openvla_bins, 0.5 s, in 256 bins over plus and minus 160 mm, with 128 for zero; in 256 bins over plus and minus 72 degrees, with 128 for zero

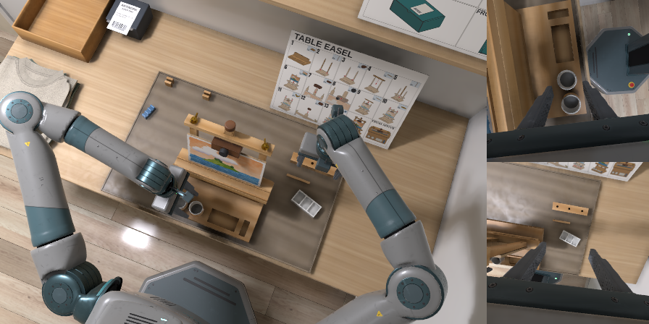R 199 16 1206, 0 28 96, 94 33 -10, 90. L -166 128 1387, 24 36 90, -37 89 -26, 62. Camera 1455, 0 -28 -96

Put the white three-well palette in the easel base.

129 179 227 129 134 149 228 59 102 137 128 128 128 124
